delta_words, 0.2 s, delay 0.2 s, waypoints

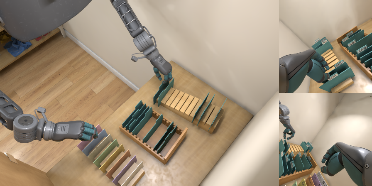R -228 763 284, 50 86 0, 86 -50 1, 10, tips 15 34 124, 24 59 125, 6 59 126, -10 40 66. L 55 906 619, 4 100 -4, -82 6 57, 9, tips 15 -35 124, 24 -59 126, 6 -59 125, -10 -40 66. Base. Camera 1063, -6 86 51, 100 7 0

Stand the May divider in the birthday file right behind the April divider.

R right 0 tipaway 0 close 1t500501500i500500500m500500500r500500500 L down 32 near 1 tipaway 0 close 4t500497500i500505499m500503500r500499499 B500500500
